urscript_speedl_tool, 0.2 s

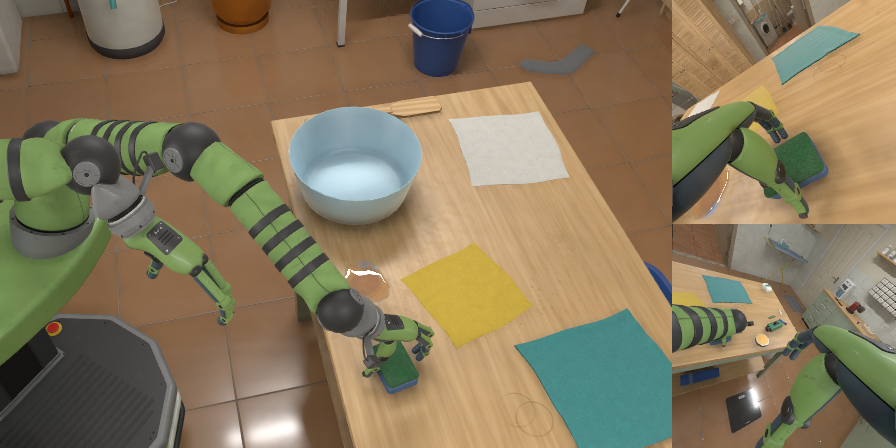R -213 910 620, 0 100 0, 85 0 -53, 118, tips 15 -28 141, 23 110 144, 6 110 144. L 121 1256 698, 0 100 0, -92 0 -39, 92, tips 15 14 145, 23 -93 144, 6 -93 144. Camera 1285, 1 77 64, 100 -1 0

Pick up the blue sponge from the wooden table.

speedl(in_tool([0.000, 0.000, 0.000, 0.00, 0.00, 0.00]), a=5) # right
rq_move(0) # right
set_thumb([0.000, 0.000, 0.000]) # right
set_index([0.000, 0.000, 0.000]) # right
set_middle([0.000, 0.000, 0.000]) # right
speedl(in_tool([0.000, 0.000, 0.000, 0.00, 0.00, 0.00]), a=5) # left
rq_move(107) # left
set_thumb([0.000, -0.040, 0.004]) # left
set_index([0.000, 0.043, 0.000]) # left
set_middle([0.000, 0.043, 0.000]) # left
